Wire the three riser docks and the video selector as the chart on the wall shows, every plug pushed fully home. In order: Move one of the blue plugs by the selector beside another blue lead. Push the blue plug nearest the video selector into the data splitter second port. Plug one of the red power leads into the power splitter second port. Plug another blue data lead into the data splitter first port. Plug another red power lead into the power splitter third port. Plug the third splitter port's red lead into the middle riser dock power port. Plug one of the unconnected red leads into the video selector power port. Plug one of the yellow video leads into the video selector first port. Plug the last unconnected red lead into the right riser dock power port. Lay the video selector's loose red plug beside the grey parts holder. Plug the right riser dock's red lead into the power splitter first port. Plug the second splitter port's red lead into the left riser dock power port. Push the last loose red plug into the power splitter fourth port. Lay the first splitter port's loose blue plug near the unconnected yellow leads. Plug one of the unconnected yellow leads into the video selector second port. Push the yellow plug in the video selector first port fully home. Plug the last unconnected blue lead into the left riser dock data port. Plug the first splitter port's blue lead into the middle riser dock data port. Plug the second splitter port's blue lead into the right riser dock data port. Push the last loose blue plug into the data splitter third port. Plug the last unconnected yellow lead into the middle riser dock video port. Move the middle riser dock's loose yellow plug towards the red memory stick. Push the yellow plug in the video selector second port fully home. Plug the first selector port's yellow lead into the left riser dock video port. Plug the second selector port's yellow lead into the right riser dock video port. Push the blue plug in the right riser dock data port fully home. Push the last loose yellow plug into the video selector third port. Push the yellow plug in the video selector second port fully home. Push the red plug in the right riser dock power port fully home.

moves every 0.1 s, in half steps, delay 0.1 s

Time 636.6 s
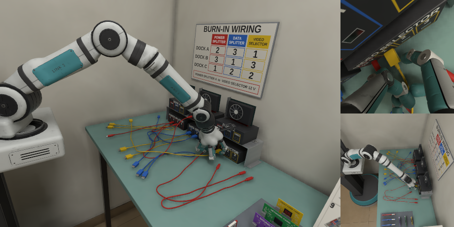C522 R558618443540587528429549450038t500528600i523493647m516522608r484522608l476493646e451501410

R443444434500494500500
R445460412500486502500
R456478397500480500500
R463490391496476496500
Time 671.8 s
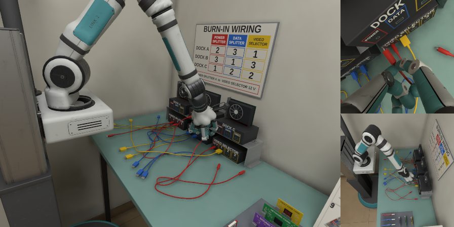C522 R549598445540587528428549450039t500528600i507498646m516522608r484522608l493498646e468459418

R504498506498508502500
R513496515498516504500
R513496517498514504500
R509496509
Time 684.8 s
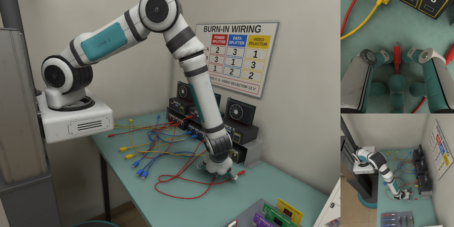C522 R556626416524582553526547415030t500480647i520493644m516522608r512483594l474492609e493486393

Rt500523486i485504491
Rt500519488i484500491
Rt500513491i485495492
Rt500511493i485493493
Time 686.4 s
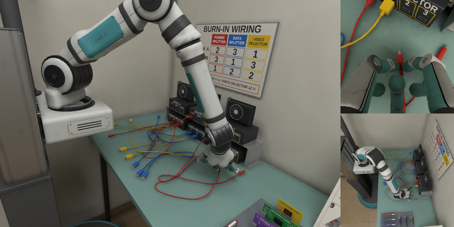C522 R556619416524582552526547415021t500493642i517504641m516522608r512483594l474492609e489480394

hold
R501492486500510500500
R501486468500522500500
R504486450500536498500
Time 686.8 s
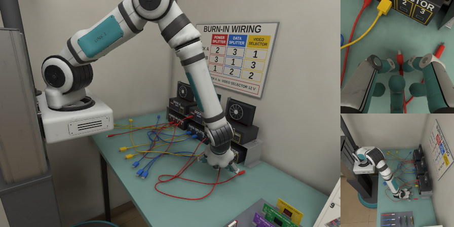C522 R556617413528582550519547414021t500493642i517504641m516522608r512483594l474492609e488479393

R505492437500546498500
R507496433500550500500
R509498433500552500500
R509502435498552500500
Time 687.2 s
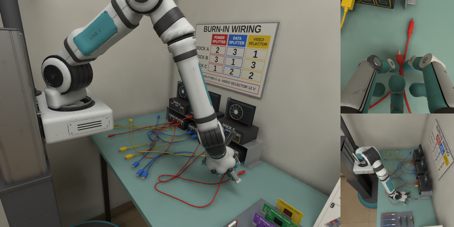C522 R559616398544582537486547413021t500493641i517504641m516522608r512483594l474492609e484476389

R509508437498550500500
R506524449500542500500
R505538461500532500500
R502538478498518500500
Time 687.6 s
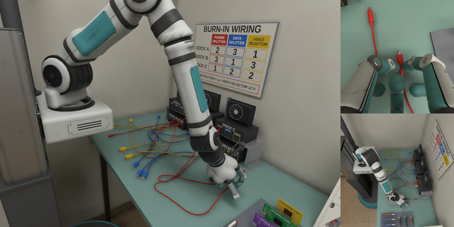C522 R561622386553582521459547422021t500493641i517504641m516522608r512483594l474492609e486479387

R499530492
R498516500
R498504502500500498500
hold
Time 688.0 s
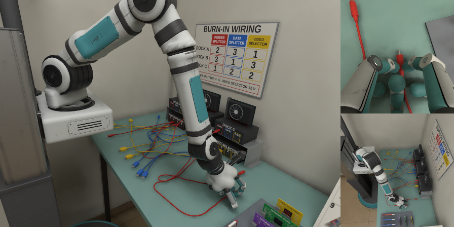C522 R561626385554582519457547422021t500493641i517504640m516522608r512483594l474492609e488482386

R498502500
Rt500489506i503497499
Rt500481506i507498499
Rt500486502i506494499
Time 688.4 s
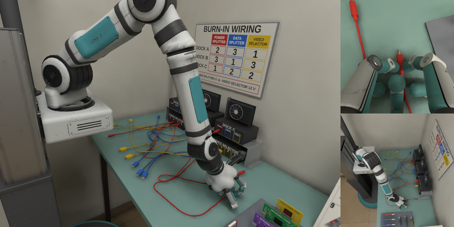C522 R561626385554582519457547422026t500485645i520502640m516522608r512483594l474492609e488482386

Rt500486501i506494499
Rt500486500i510492503
Rt500490500i507494505
Rt500498500i501496504
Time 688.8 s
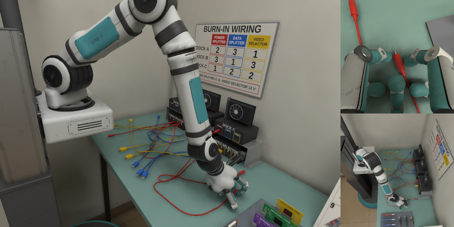C522 R561626385554582519457547422038t500467645i529494642m516522608r512483594l474492609e488482386

Rt500503500i499498503
Ri499498503
Rt500502500
hold
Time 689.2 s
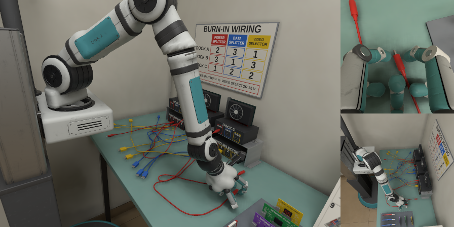C522 R561626385554582520457547422036t500470645i529491646m516522608r512483594l474492609e488482386

hold
hold
hold
hold
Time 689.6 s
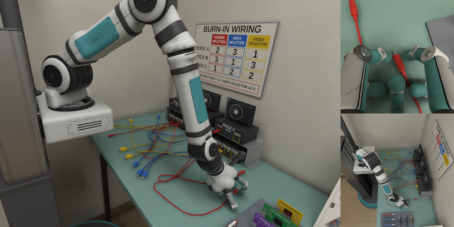C522 R561626385554582520457547422036t500471645i529491646m516522608r512483594l474492609e488482386

R496480500
R492460499
R475448492
R459448485
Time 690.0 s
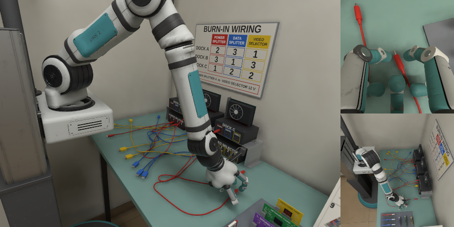C522 R559620384554582519457547422036t500471645i529491646m516522608r512483594l474492609e484476386

R461460487
R471478492
R486492495
R496496498
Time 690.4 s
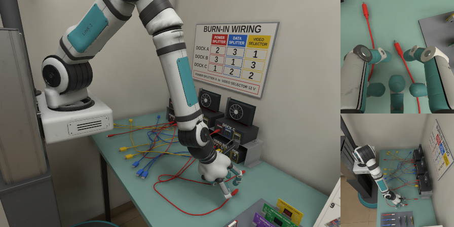C522 R553614382554582519458547422036t500471645i529491646m516522608r512483594l474492609e478471386

hold
hold
R509500517500494500500
R525500538500488500500
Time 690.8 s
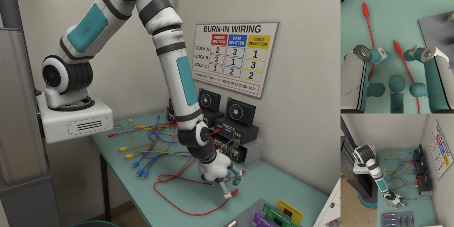C522 R554614383554582521459547422036t500471645i529491646m516522608r512483594l474492609e479471386

R539500557500482500500
R545500567500476500500
R545500567500476500500
R541498559500480500500
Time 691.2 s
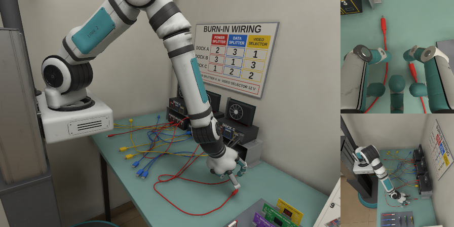C522 R563614397549582529472546416036t500471645i529491646m516522608r512483594l474492609e484474392

R528498546500484500500
R518498531500490498500
R509498513
R500498504502498500500
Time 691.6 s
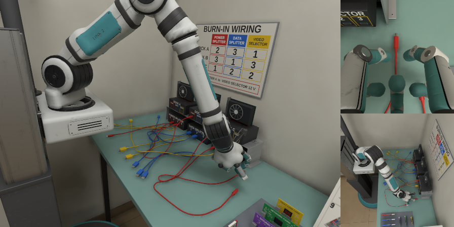C522 R568615405547582532479546414036t500471645i529491646m516522608r512483594l474492609e486476395

hold
hold
R511514509
R524528520500502500500
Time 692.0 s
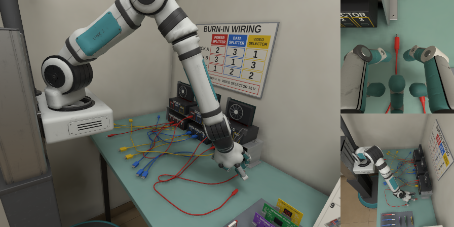C522 R569616405547582533479547414036t500471645i529491646m516522608r512483594l474492609e487478395

R528534524500504500500
R526534520
R515532513500502498500
R502526504
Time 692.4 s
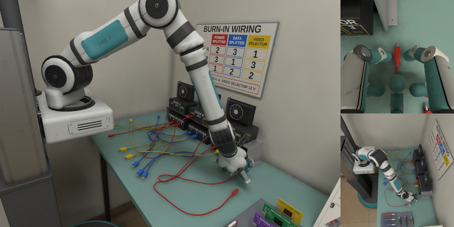C522 R575624410547582532477547415036t500471645i529491646m516522608r512483594l474492609e493485397

R498516500
R498510498
hold
hold
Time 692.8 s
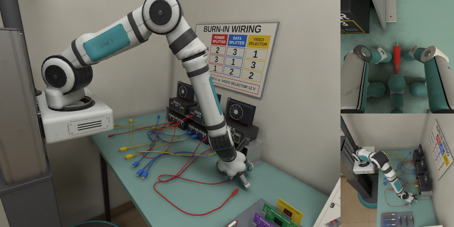C522 R575627409548582532477547415036t500471645i529491646m516522608r512483594l474492609e494487397

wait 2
Rt500511500i493502501
Rt500511502
Rt500518496i484505493
Rt500521491i484505492
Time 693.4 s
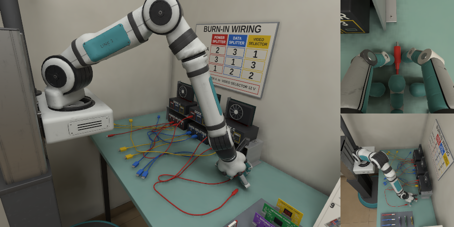C522 R575626410548582532477547415029t500480647i521493646m516522608r512483594l474492609e494487397

Rt500523487i485505491
Rt500519489i484502491
Rt500514491i484498491
Rt500511493i484496492
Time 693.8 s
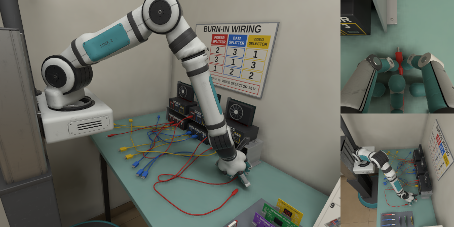C522 R575626410548581532478547415022t500491643i518501643m516522608r512483594l474492609e494487397

hold
hold
R496496496
R496484496i483496491
R498464498
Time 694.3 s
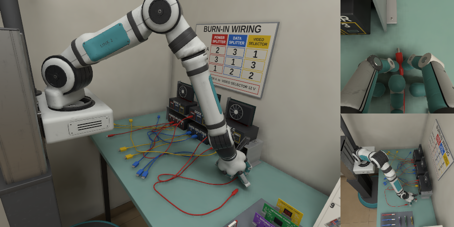C522 R575625409548582532477547415021t500493642i518502642m516522608r512483594l474492609e493486397

R498454500
R496468500
hold
hold
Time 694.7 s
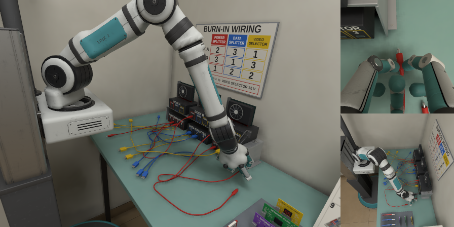C522 R575619409548582532477547415021t500493642i518503642m516522608r512483594l474492609e491481398

R500498500
hold
R498492500498500500500
R498468500496500504500
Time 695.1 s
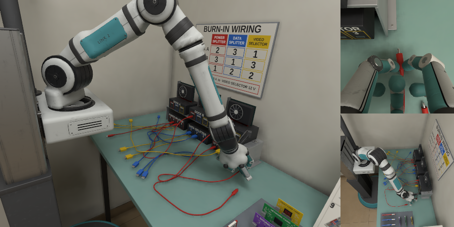C522 R575618409548582531477546414021t500493642i518503642m516522608r512483594l474492609e490481398

R492442501493500511500
R472434498489502515500
R450440498487502519500
R436446499487502519500
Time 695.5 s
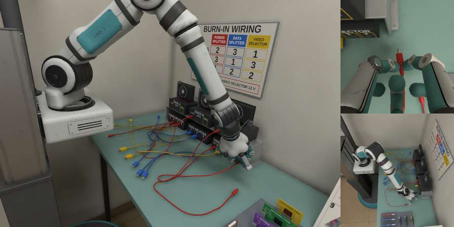C522 R569606409539589525472538412021t500493642i518503642m516522608r512483594l474492609e482470401

R412460509487502519500
R394472527489502519500
R392476551491502515500
R399478570495502508500
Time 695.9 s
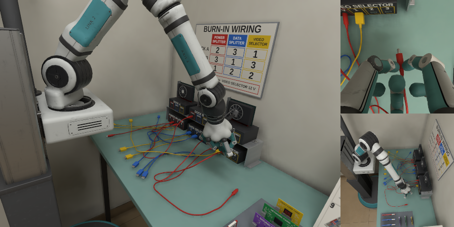C522 R548599415528594517466527410021t500493642i518503642m516522608r512483594l474492609e468459407

R408478584498502504500
R415478589500502504500
R419480593500504502500
R421484595
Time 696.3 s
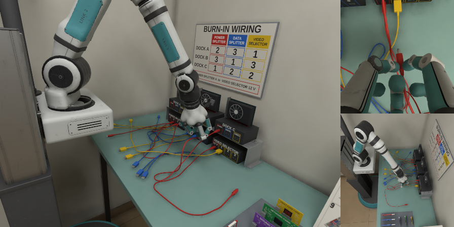C522 R530594434527595515464525410021t500493642i518503642m516522608r512483594l474492609e455452415

R423486596500502502500
R427488594502502502500
R438494581508502499500
R447498566514502497500
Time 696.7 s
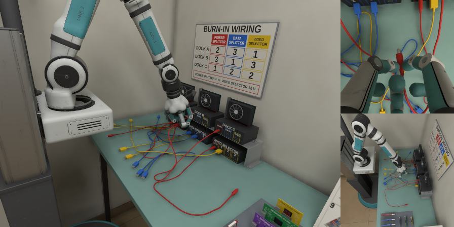C522 R514593455528595516463526411021t500493642i518503642m516522608r512483594l474492609e445449421

R453498562516502497500
R448500572514502495500
R439502585511500493500
R449500570507500493500
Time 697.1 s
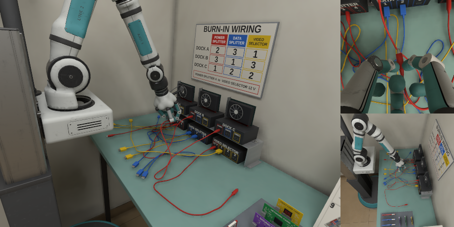C522 R503594471532591525464536414021t500493642i518503642m516522608r512483594l474492609e441448425

R471498544506500498500
R482498529506500500500
R484500525506500500500
R484502523506498500500
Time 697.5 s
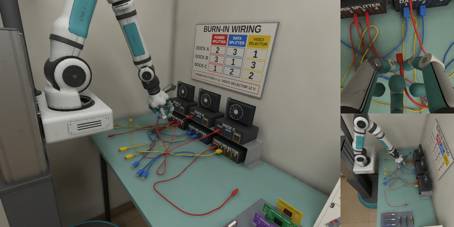C522 R497594479534590527464539415021t500493642i518503642m516522608r512483594l474492609e440449429

R486502523506498498500
R484500525
R484502525504500500500
R481508536504500498500
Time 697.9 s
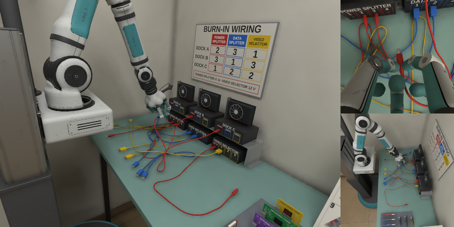C522 R494595485535589530465542416021t500493642i518503642m516522608r512483594l474492609e440449431

R476514548502500496500
R472518556498500494500
R473520558497502492500
R477528566495504492500
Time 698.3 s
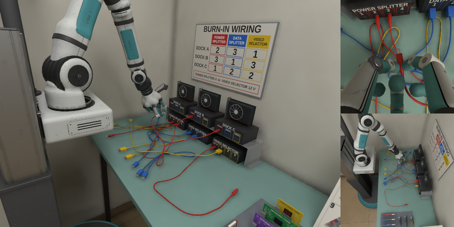C522 R489600497539587529467543416021t500493642i518503642m516522608r512483594l474492609e440453442

R480538572493506493500
R484548578495508490500
R493560585503506484500
R507566586509502481500
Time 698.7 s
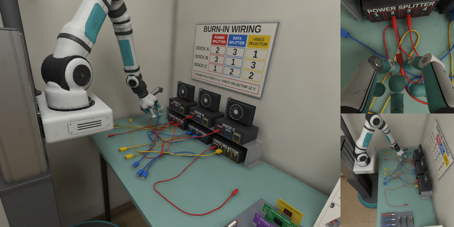C522 R486611515548584524466543416020t500494642i518503642m516522608r512483594l474492609e441464462

R530560574509500487500
R545548557506500494500
R541532537504500498500
R530518520
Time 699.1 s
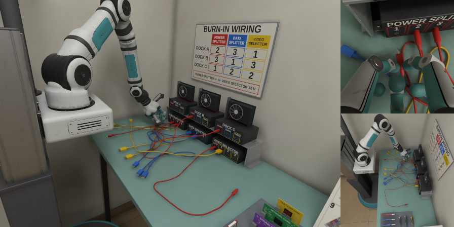C522 R494622528553580527469548418020t500494642i518503642m516522608r512483594l474492609e445478474

R514506505
hold
R500496498
hold
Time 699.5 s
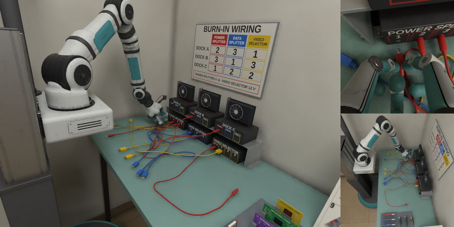C522 R496623529553580527469548418020t500494642i518503642m516522608r512483594l474492609e447479474

hold
hold
hold
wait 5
R506504502496506506500
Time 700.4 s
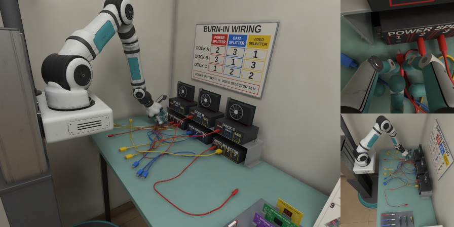C522 R496623529553580527469548418020t500494642i517503642m516522608r512483594l474492609e447479474

R512508505493508511500
R512506505497506508500
R510500503
R508498501
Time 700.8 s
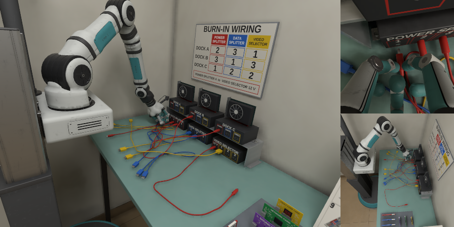C522 R498625531550584523463544418020t500494642i517503642m516522608r512483594l474492609e449481475

R506498504
R506498504
hold
R504492502
